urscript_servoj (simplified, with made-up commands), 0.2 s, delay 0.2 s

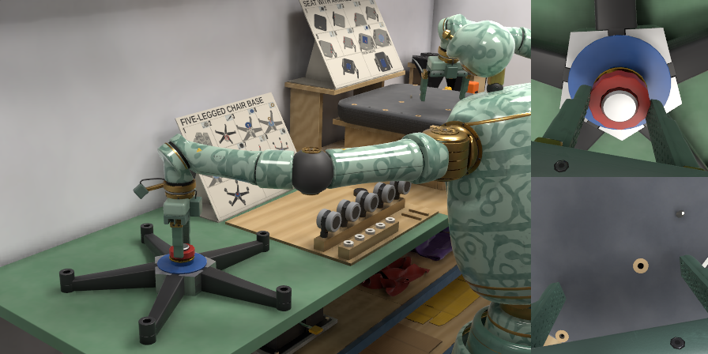R joints 156 62 -114 115 148 -123 132, 477 -330 273, 18 -14 -97, -64 -77 0, 110. L joints 107 73 -90 53 125 -110 -127, 505 654 88, 0 0 -100, 61 -80 0, 53. Torso joints 178. Base. Camera -673 1587 758, 66 -67 -32, -71 -70 0
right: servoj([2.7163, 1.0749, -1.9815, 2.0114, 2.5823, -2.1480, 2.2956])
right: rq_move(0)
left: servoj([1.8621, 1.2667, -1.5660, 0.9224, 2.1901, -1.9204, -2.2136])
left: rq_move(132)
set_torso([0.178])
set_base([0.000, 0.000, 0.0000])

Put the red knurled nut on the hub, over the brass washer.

left: servoj([1.8551, 1.2752, -1.5644, 0.9298, 2.1901, -1.9024, -2.2148])
left: rq_move(102)
